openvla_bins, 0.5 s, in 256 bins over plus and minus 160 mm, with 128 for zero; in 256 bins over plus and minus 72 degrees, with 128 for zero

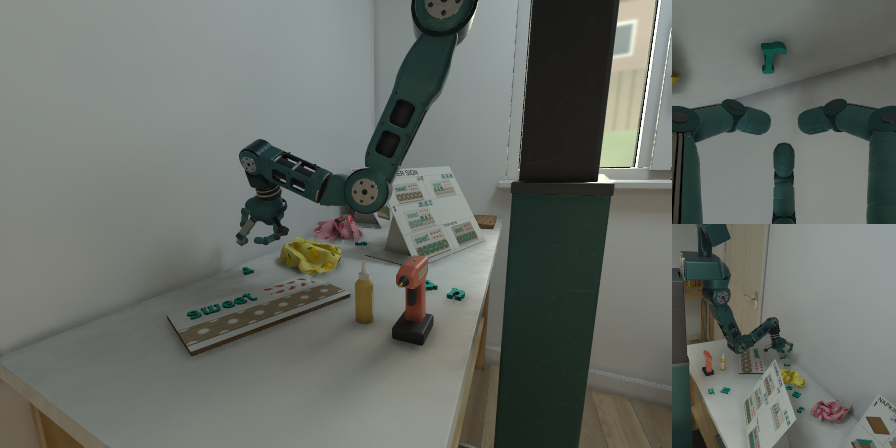R -235 43 852, -51 73 45, -85 -36 -39, 27, tips 0 -21 136, 19 11 136, -19 11 136. Base. Camera 287, -3 -98 -19

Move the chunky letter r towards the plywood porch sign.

129 159 140 117 101 76 47 128 128 128 128 128 128 128 128 128 128 128 128
